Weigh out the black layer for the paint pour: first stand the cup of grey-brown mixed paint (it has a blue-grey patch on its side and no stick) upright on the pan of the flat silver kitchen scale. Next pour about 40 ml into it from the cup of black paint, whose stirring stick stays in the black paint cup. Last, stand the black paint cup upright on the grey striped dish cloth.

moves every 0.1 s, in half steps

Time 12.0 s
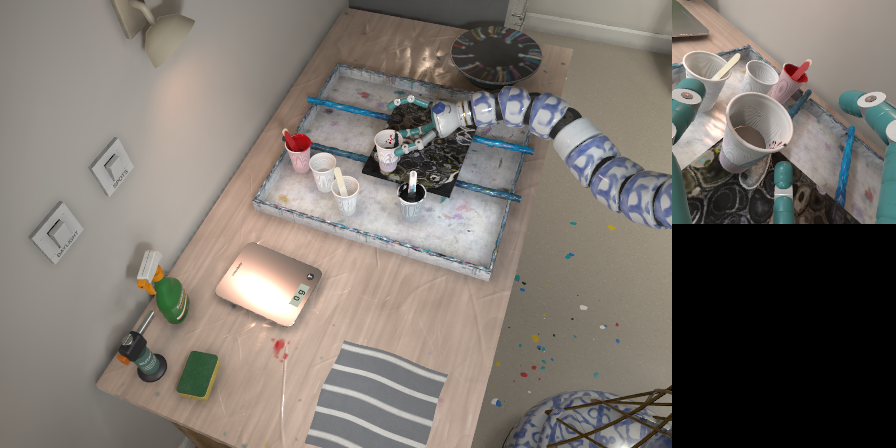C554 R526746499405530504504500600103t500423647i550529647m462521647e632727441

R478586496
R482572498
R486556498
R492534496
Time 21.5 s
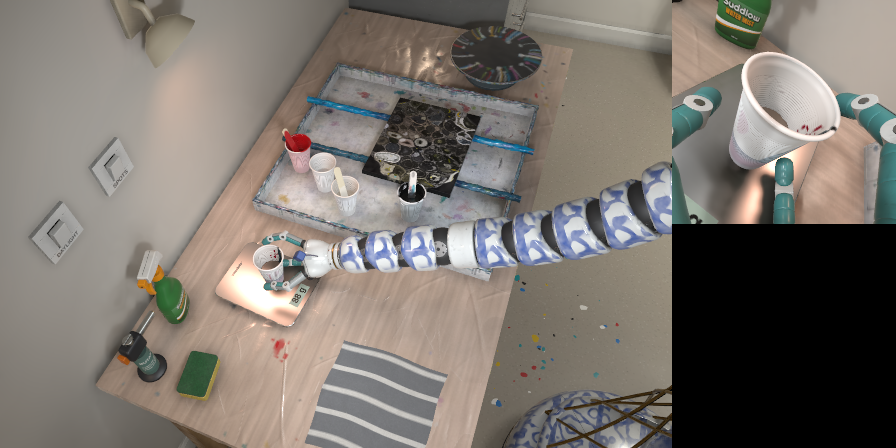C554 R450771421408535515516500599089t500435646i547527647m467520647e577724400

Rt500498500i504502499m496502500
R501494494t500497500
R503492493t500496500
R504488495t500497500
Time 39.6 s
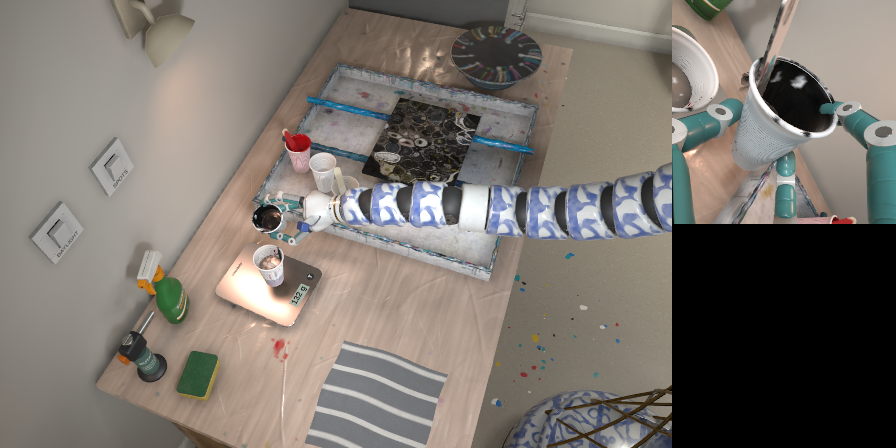C554 R452749439408534519501453588061t500455646i535522650m476516649e583719412

hold
R500496497
hold
hold
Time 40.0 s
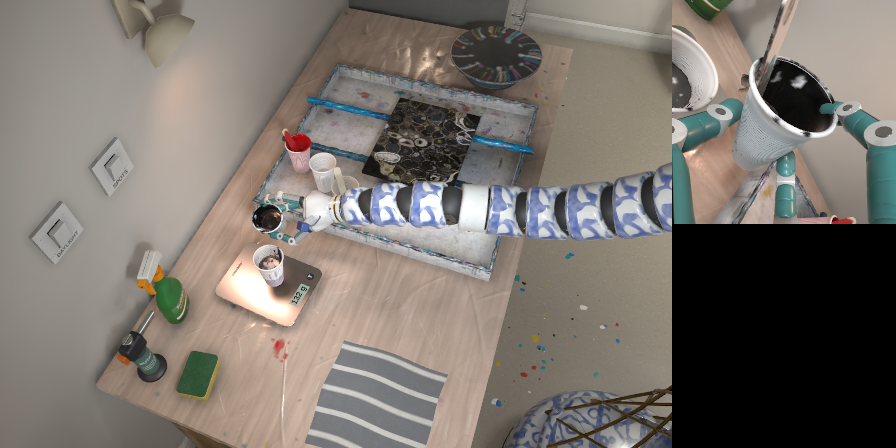C554 R452749439408534519501453588061t500455646i535522650m476516649e582719412

hold
hold
hold
hold
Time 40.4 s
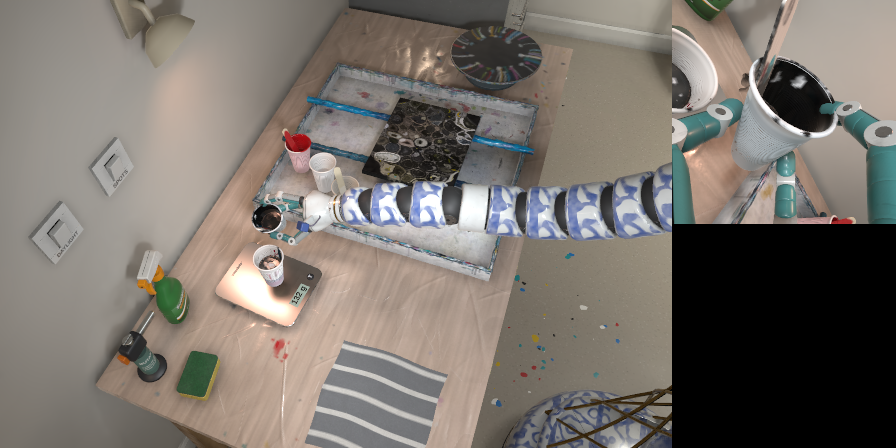C554 R452749439408534519501453588061t500455646i535522650m476516649e582719412

R506476488498498501500
R513454476496498501500
R529440451493496500500
R543442426490494500500
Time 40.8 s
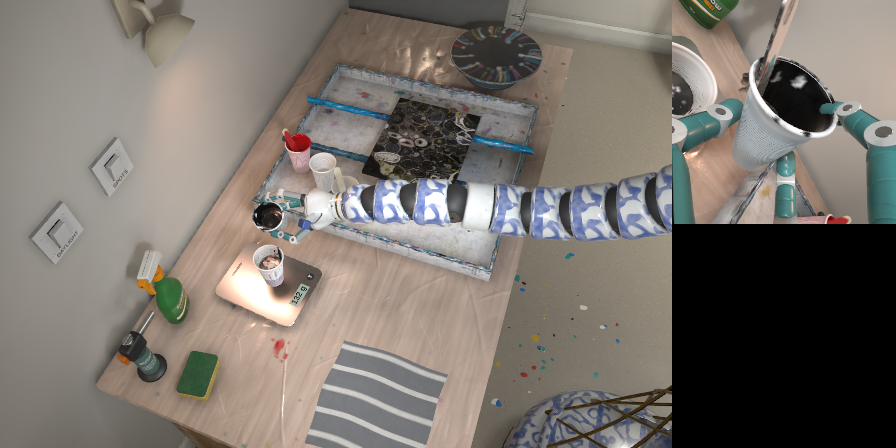C554 R454745438408534518501454589061t500455646i535522650m476516649e585719412

R555448401488492501500
R565466386486492500500
R570482380486490500500e569526449
R569490376484490501500e568526447
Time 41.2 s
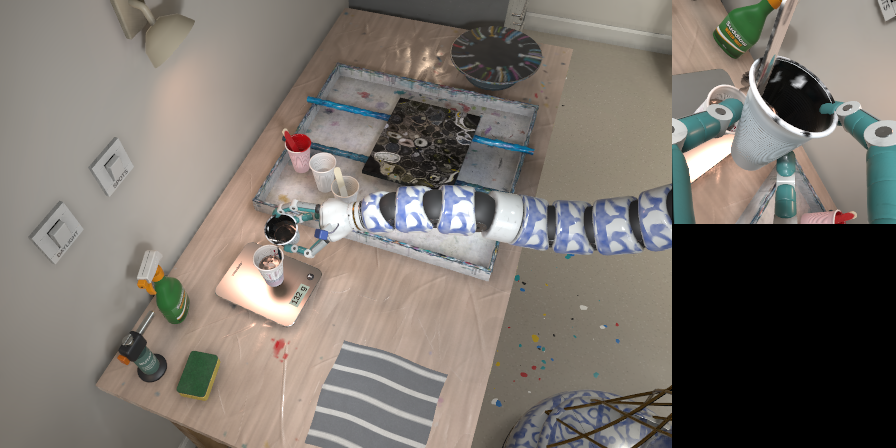C554 R464737420407536512497461592061t500455646i535522650m476516649e595722404

R571500375483490500500
R573510374481490501500
R570510373481488501500
R571518375481488501500
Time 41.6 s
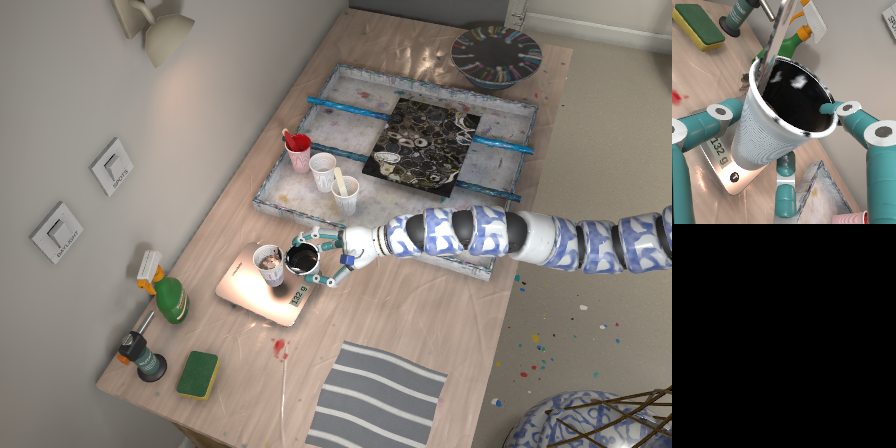C554 R476738401407536504492470595061t500455646i535522650m476516649e606726395

R569522376481488501500
R570526377480488499500e570522443
R572534376480488499500e573522447
R570536377480488499500
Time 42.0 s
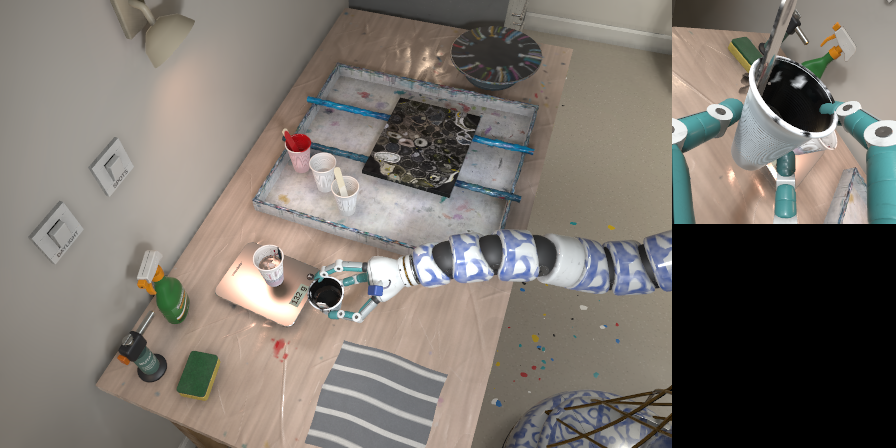C554 R487742382407537494486480597061t500455646i535522650m476516649e617730385

R570540377481488501500
R569546379481488501500
R567550383484490501500
R565556386483490500500
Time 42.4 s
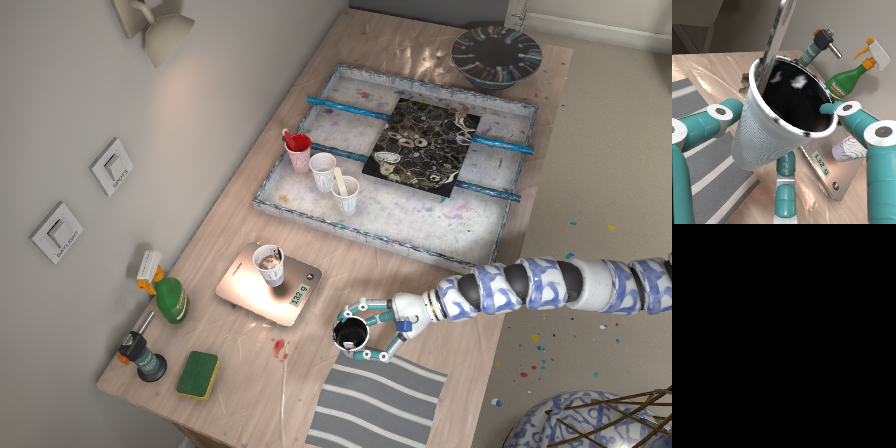C554 R498749363408535485480490598061t500455646i535522650m476516649e629733375

R562570393486490500500
R558580401486490500500
R545590422488492501500
R533590445490494500500
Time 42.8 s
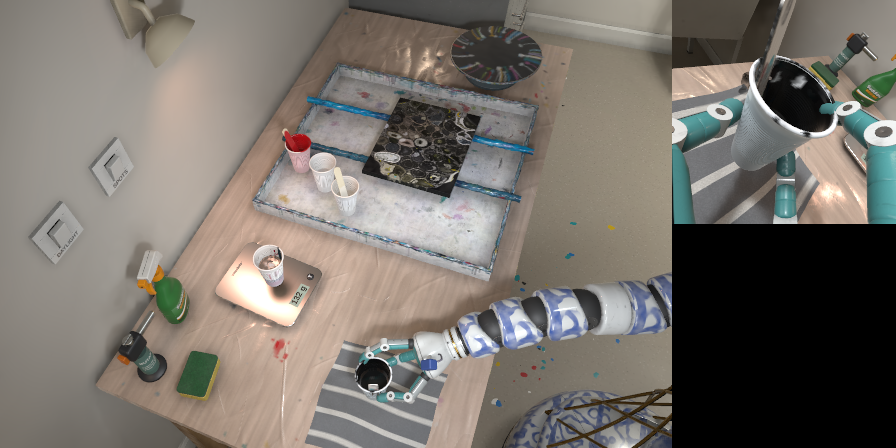C554 R507761347409534478476498597061t500455646i535522650m476516649e638737369

R518578470
R508564487
R503540493
hold
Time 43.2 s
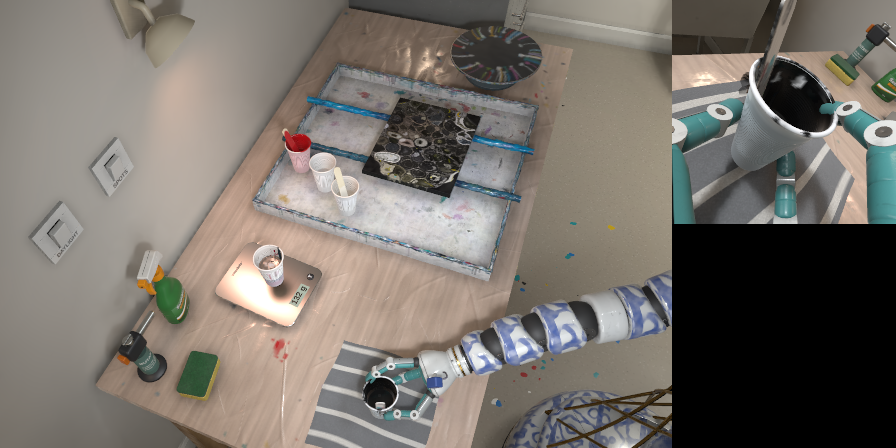C554 R509772343409533476474500597061t500455646i535522650m476516649e639740371

R502508499
hold
hold
hold
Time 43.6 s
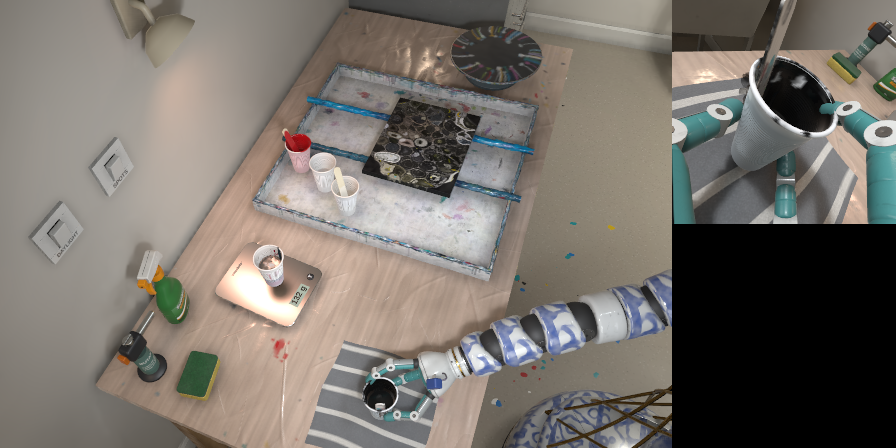C554 R509773343409533476474500597061t500455646i535522650m476516649e639741371

R502500499
hold
R502502499
hold
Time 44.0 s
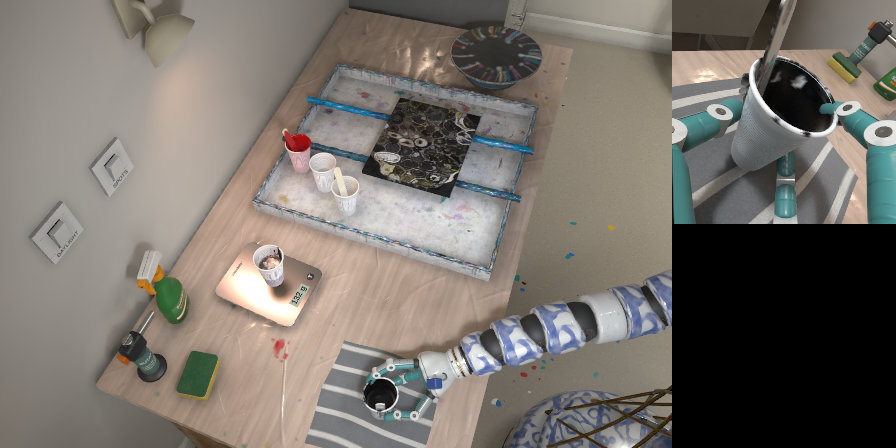C554 R510773343409534476474500597061t500455646i535522650m476516649e639741371

hold
hold
hold
hold
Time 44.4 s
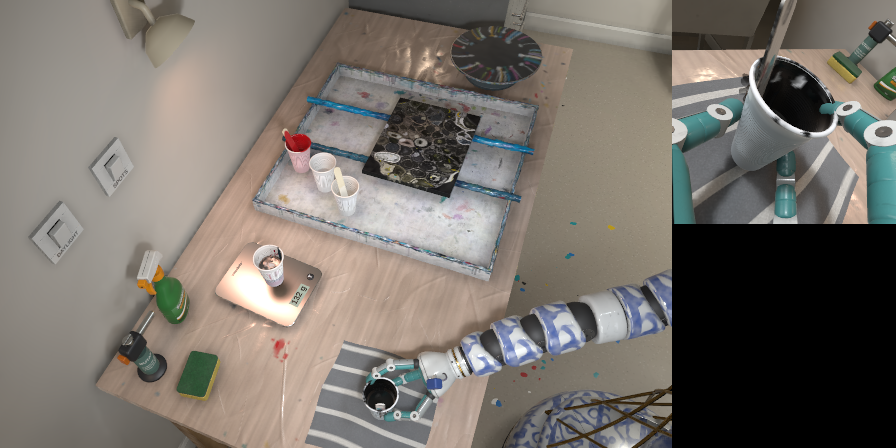C554 R510773343409534476474500597061t500455646i535522650m476516649e639741371

hold
hold
hold
hold
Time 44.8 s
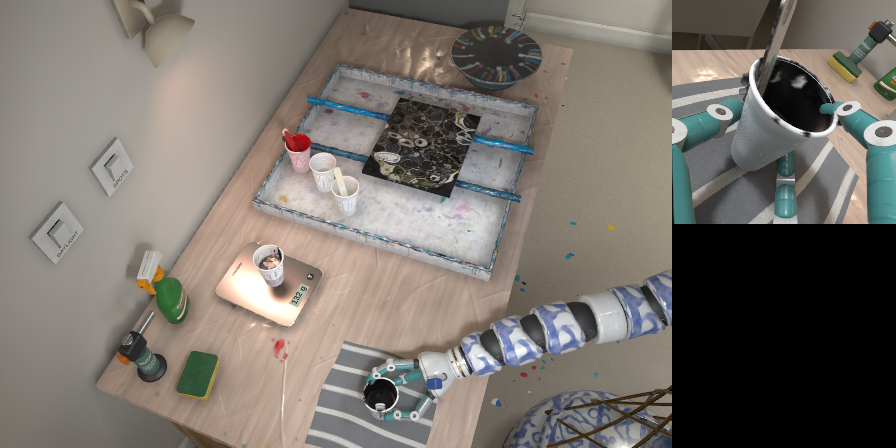C554 R510773343409534476474500597061t500455646i535522650m476516649e639741371

hold
hold
hold
R500502497
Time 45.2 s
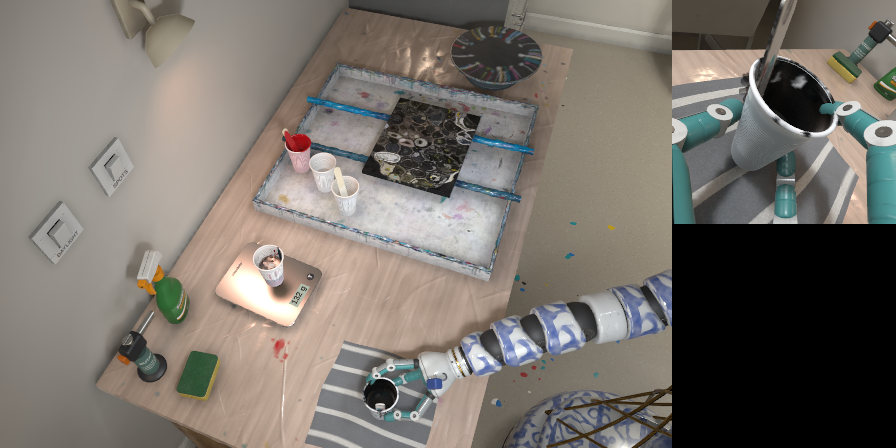C554 R510773343409534476474500597061t500455646i535522650m476516649e639741371

R500506497
R500510497
R502512499
R502512499
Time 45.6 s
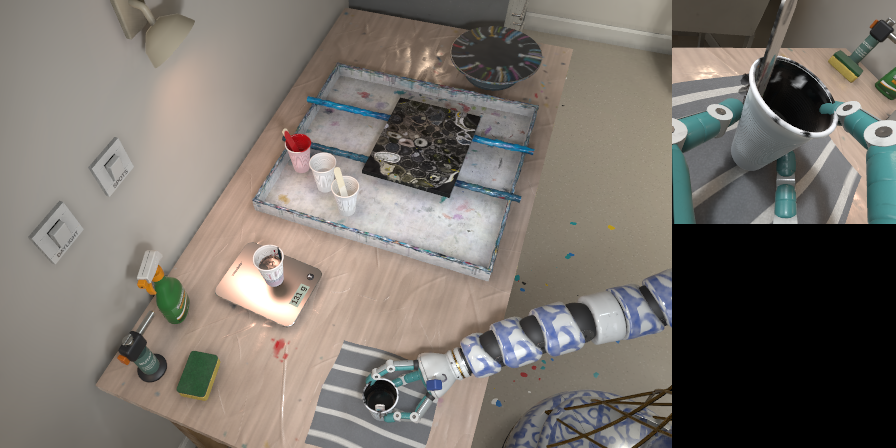C554 R510775343409534476474500597061t500455646i535522650m476516649e638741372

R502512499
hold
R500498497
R499494498
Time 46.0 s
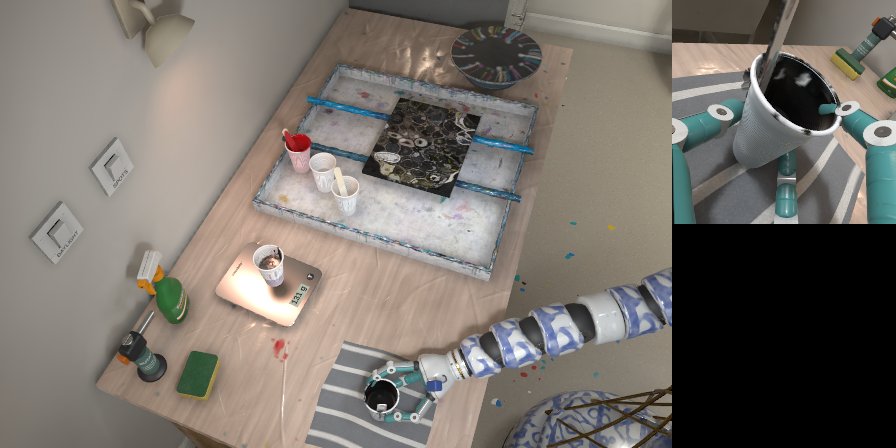C554 R510776343409534476474500597059t500456646i534522650m478516648e638741372

hold
hold
hold
hold
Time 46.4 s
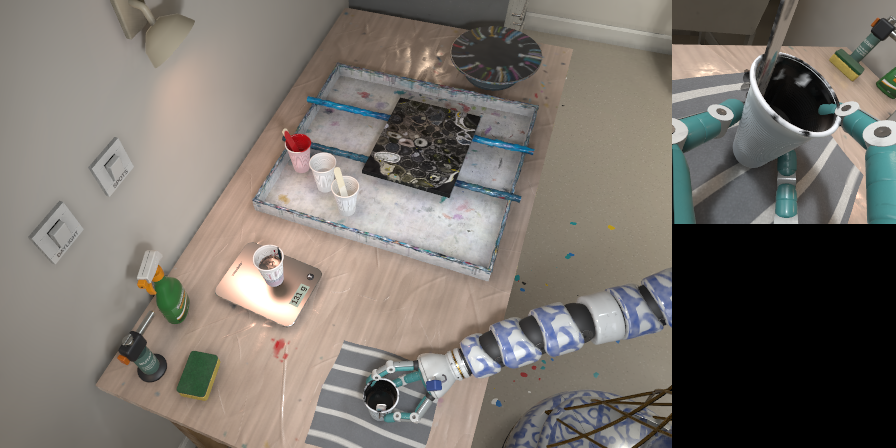C554 R510775343409534476474500597059t500455646i534522650m478516649e638741372

hold
Rt500492500i506504500m496502500
hold
Rt500491500
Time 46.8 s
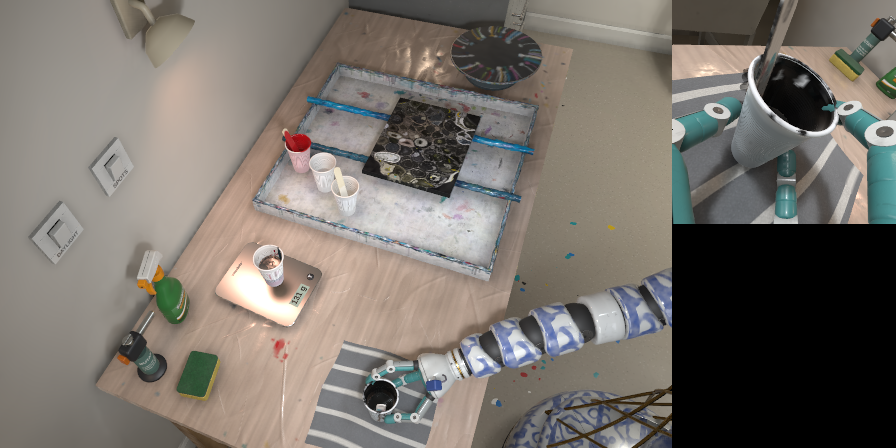C554 R510775343409534476474500597066t500451646i537524650m476517649e638741372

Rt500491500i507503500m497502500
Rt500492499i505501499m497500499
Rt500494500m497500499
Rt500496500i503500499m496500499
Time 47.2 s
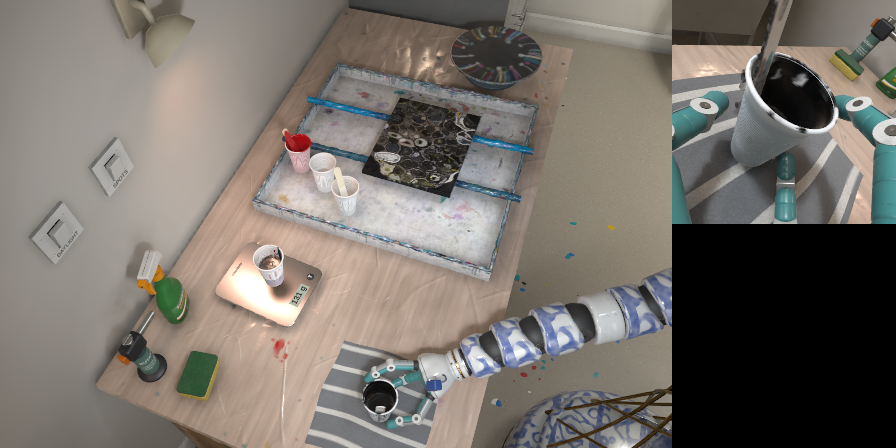C554 R510775343409534476474500597079t500441646i543526649m472518648e638741372

Ri503501499m497500499
R500500497t500498500m497500499
Rt500498500i502501498m497501499
Ri503501499m496502500
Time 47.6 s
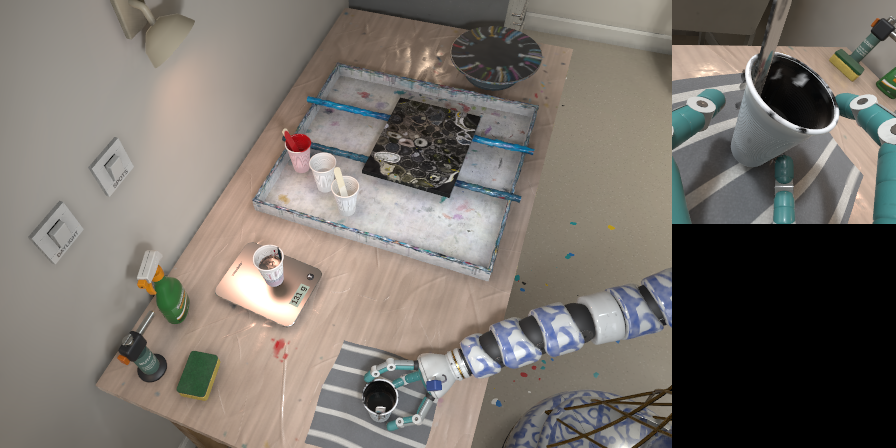C554 R510775343409534476474500597084t500438646i546527648m469518647e638741372

Rt500498501i503502499m496502500
Ri504502499m496502500
Rt500498500m496502499
Rt500497500m497502500
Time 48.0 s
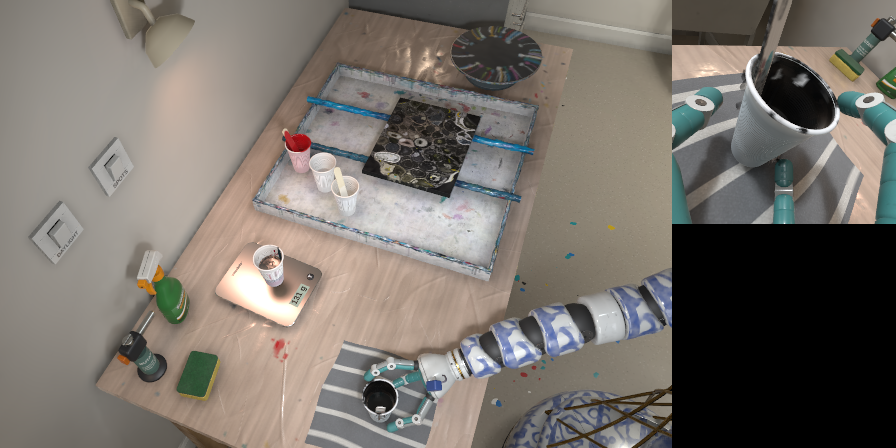C554 R510775343409534476474500597092t500436647i549529647m465520647e638741372

R502492499t500497500
R506480501
R511460502t500497500
R517440503
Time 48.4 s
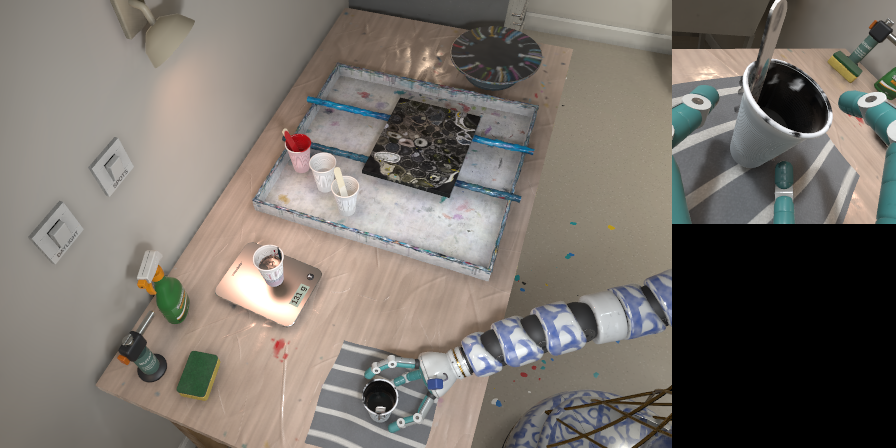C554 R510773343409534476474501597096t500433647i550529647m463522647e639741371

R522418504t500497500
R523396506
R533390506t500498500
R541386510t500498500
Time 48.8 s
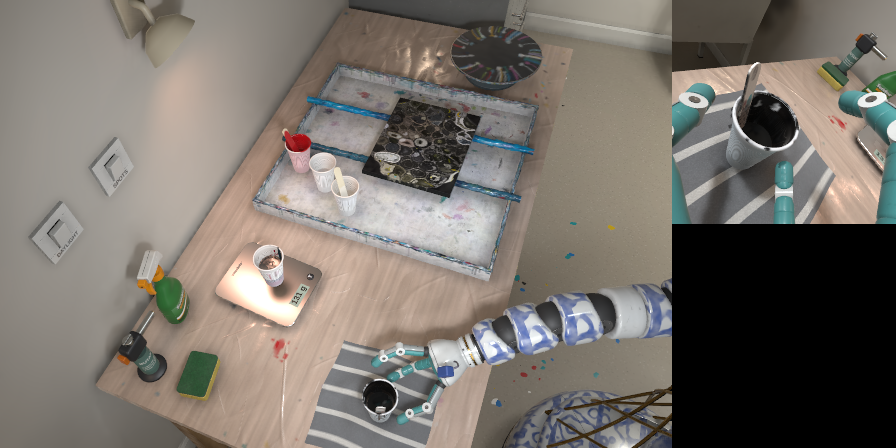C554 R514758344409534476474500597098t500430647i550529646m463522647e644736367

R550398512t500498500e546468490
R554410514t500498500
R550428512t500498500
R545452508t500498500e540484509
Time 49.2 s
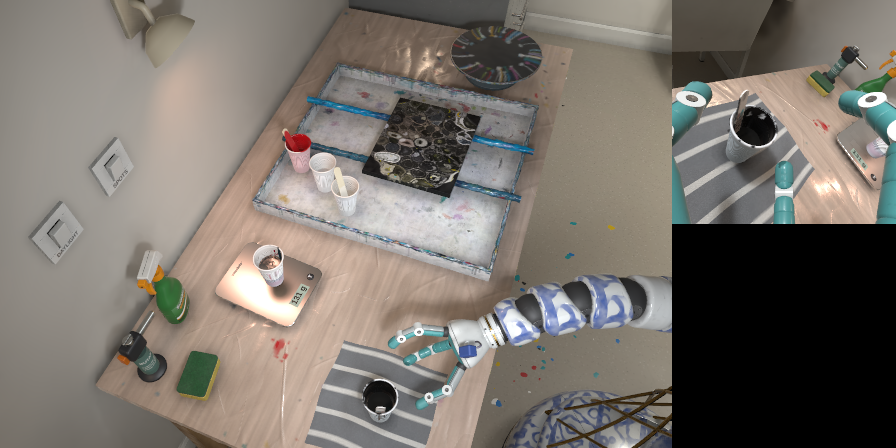C554 R523743347409534476474501597100t500427647i550529646m463522647e652731365

R531466505t500497500e528492515
hold
Rt500497500
Rt500497500
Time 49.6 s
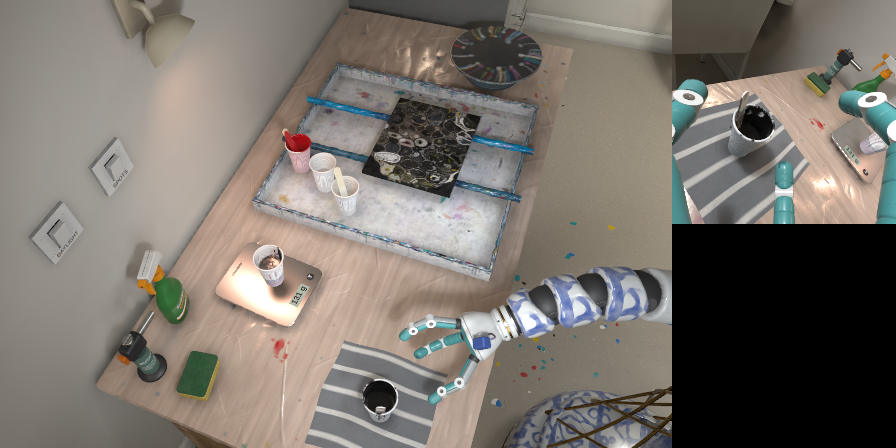C554 R526739348409534476474500597102t500424647i550529646m463522647e655730367

hold
hold
hold
hold
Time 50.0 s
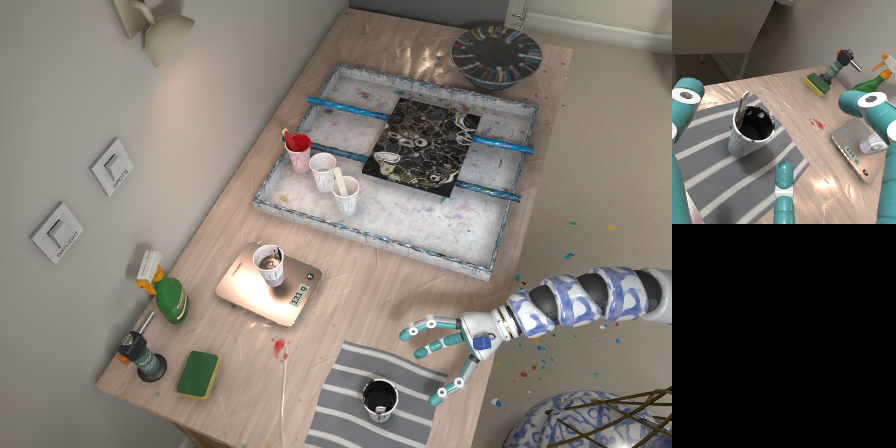C554 R526739348409534476474500597103t500422647i550529646m463522647e655730367

R499498498t500501500
R498498497
hold
hold
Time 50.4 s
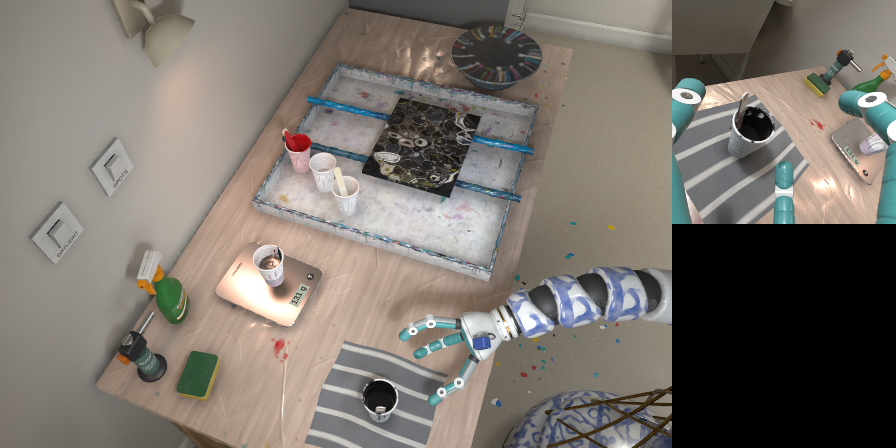C554 R526739347409534476474500597103t500423647i550529646m463522647e655730367

hold
hold
hold
hold
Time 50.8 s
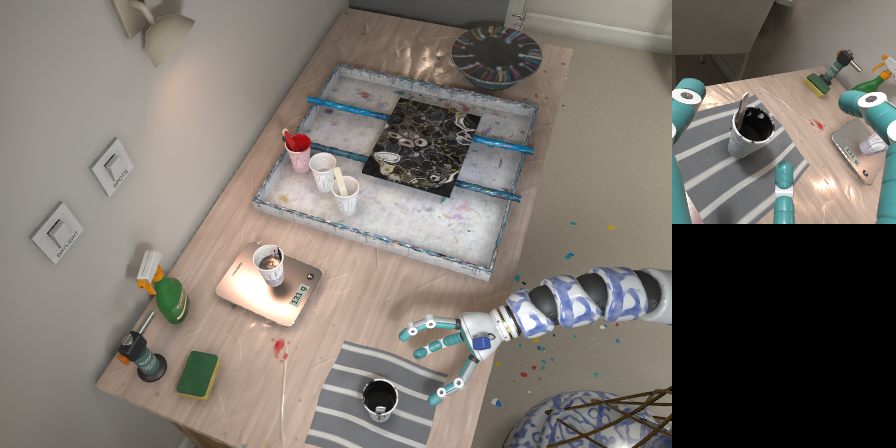C554 R526739347409534476474500597103t500423647i550529646m463522647e655730367

hold
hold
hold
hold
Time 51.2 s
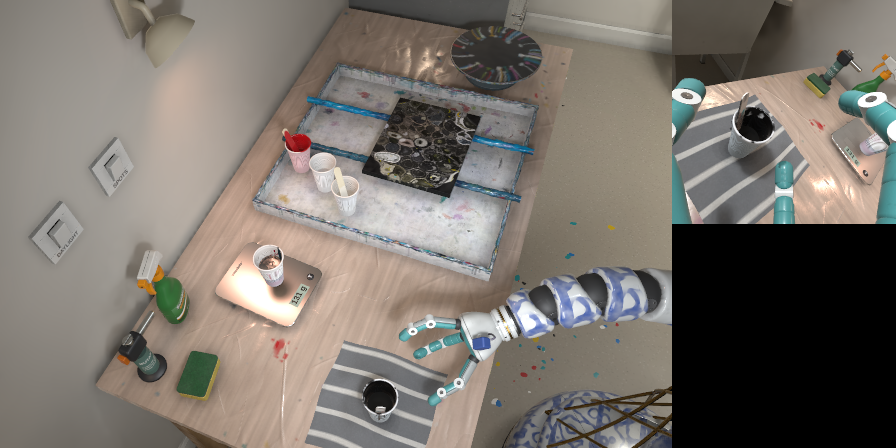C554 R526739347409534476474500597103t500423647i550529646m463522647e655730367

hold
hold
hold
hold
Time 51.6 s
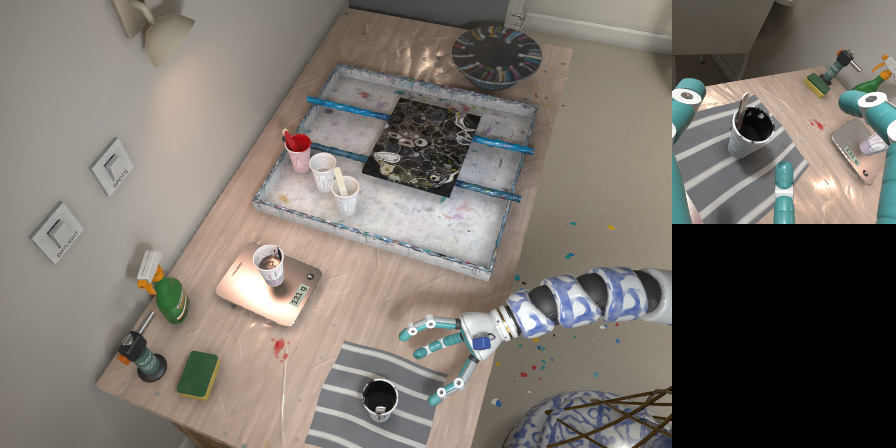C554 R526739347409534476474500597103t500423647i550529646m463522647e655730367

hold
hold
hold
hold
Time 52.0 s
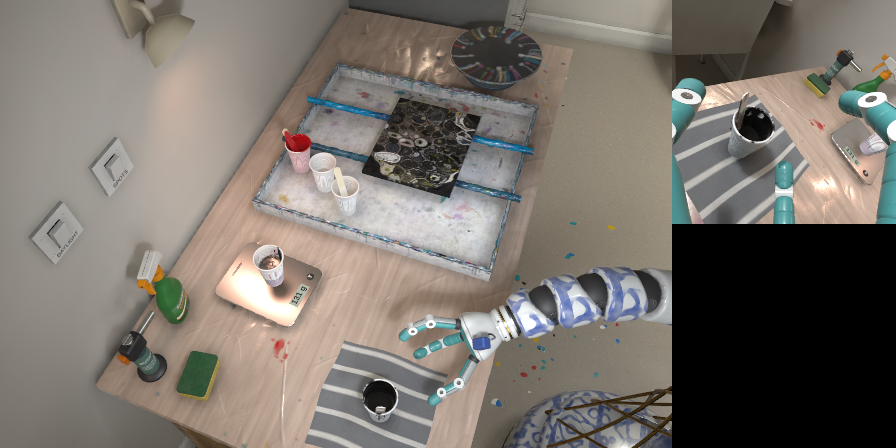C554 R526739347409534476474500597103t500423647i550529646m463522647e655730367

done
